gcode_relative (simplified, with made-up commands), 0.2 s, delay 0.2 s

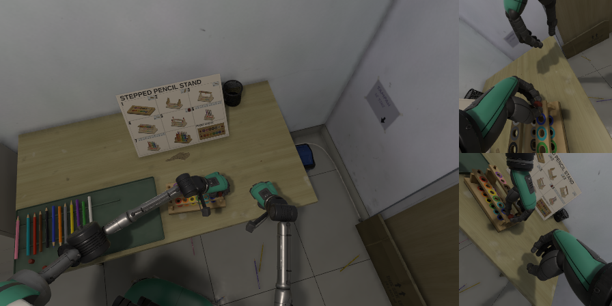R 607 -219 899, 10 -7 -99, 62 78 1, 24, tips 15 27 124, 21 66 125, 4 66 126, -13 67 122, -28 69 110. L 595 -66 837, 0 -1 -100, -76 65 -1, 8, tips 15 -36 124, 24 -59 125, 6 -58 125, -10 -43 56, -22 -41 51. Base. Camera 271 -228 1937, 41 16 -90, 37 -93 1

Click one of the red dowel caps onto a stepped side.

T1 G91 G1 X0.0 Y0.0 Z0.0 A0.0 B0.0 C0.0 S24.0
T2 G91 G1 X0.0 Y0.0 Z0.0 A0.0 B0.0 C0.0 S0.0
T2 M100 (thumb) -0.7 7.8 3.6
T2 M100 (index) 1.0 -3.7 1.6
T2 M100 (middle) -0.3 -3.0 1.9
